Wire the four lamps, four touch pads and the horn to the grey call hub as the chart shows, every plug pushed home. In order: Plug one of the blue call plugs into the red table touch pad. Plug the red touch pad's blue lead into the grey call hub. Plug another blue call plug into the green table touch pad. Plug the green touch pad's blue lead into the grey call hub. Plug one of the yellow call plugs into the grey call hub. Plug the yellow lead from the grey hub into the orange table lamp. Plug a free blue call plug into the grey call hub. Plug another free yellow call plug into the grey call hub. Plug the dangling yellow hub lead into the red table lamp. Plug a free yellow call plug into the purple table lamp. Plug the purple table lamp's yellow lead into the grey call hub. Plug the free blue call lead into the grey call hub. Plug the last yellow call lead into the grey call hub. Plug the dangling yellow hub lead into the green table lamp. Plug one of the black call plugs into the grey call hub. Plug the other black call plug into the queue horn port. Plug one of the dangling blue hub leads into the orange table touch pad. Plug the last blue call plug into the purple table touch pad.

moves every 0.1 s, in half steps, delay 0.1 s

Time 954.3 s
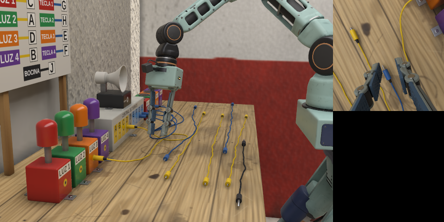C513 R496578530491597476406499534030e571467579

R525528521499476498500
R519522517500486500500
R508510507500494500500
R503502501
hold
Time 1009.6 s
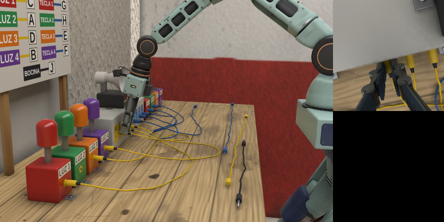C513 R467586565474597504517500599012e555467560

R503500501500500500517
hold
hold
hold
R502496499
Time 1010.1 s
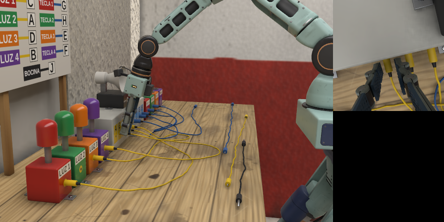C513 R467586565474597504517500599029e556467560

R511472496
R524448494500496500500
R540440494500482500500
R552452495500468500500e557464526
R560470492500462500500e558472532
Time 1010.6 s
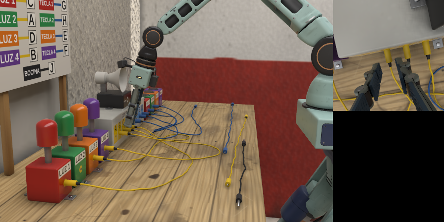C513 R472577563474596503511500599029e562460560

R568482490499460498500
R570492491499460498500
R570498491500460500500
R571500493500460500500
R570500491499460498500
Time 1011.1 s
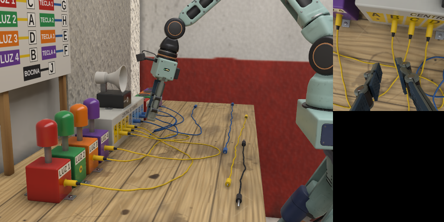C513 R492573561475596493472499596029e581452568

R571502493499460498500
R570504491499460498500
R572504490499460498500
R570502491497460499500
R571502493497460499500
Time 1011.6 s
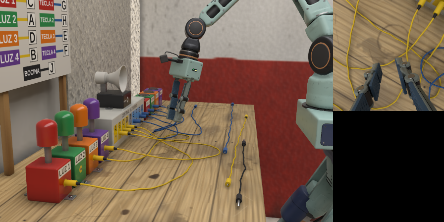C513 R511574559479597485438499579029e595450574

R571504493500462500500e550506525
R570504491500460500500
R569506492499460498500
R569510492499460498500
R568514490500460500500
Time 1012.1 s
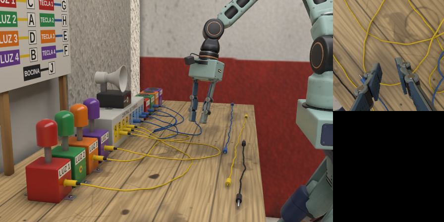C513 R528574557486597478416500554029e606451579

R566520491500462500500
R562528493499462498500
R553534494499470498500
R542534493499480498500
R525520495500488500500
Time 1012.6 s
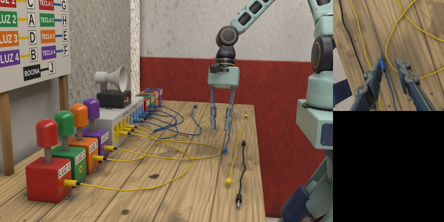C513 R546582555494597474402500521029e614455585

R508506498
hold
hold
R504522498502502499495
R507544496
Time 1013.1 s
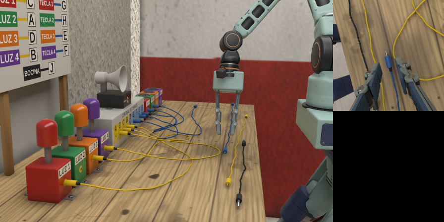C513 R548584554495597475402500518029e613456585

R504550495
R504544498
R502534499
R500524500500500500500
R498512501
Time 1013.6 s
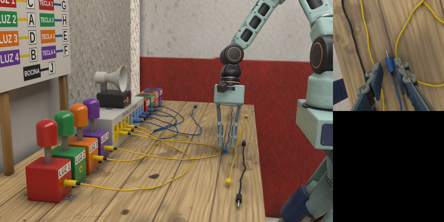C513 R550596553495597475402500518024e605460589

hold
hold
R500500500500500500476
hold
hold
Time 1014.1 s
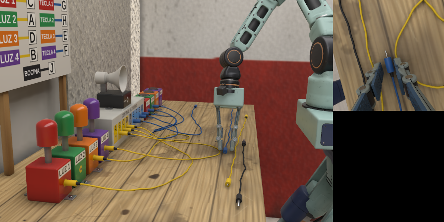C513 R549597553495597475402500518021e605460589

hold
hold
hold
hold
hold
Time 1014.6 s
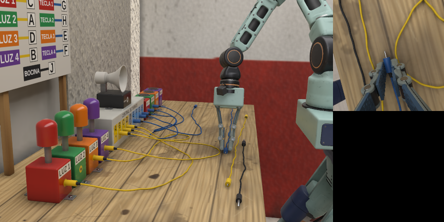C513 R549597553495597475402500518012e605460589

hold
R500496500500502500500
R497476504500504500500
R493454508500508500500
R482440521500520500500
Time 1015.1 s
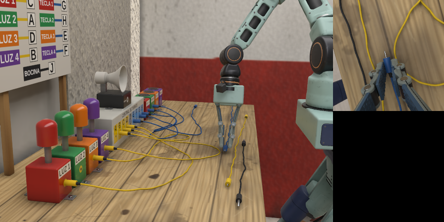C513 R549591554494597475402500522012e608457587

R470438532500532500500
R462444539499536498500
R454452546497538499500e517488489
R449464553498540501500e504496495
R448476556500540500500e491498496
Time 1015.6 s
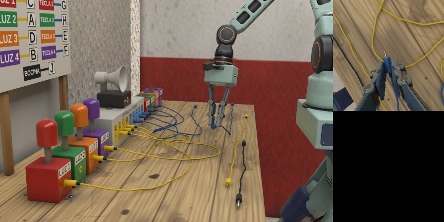C513 R538577565487597477415500552012e614452582

R445486558500540500500e478500498
R442492557500538500500e471504502
R442498557503538501500e468506504
R442500557503540501500e465506503
R444502556501540502500
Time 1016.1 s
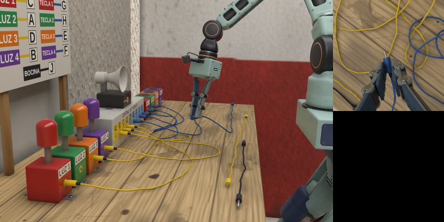C513 R525575579481597483436501577012e608454582

R443502558500540500500
R443502558502538499500
R440500558503540501500
R440502558501540502500
R444502556501538502500
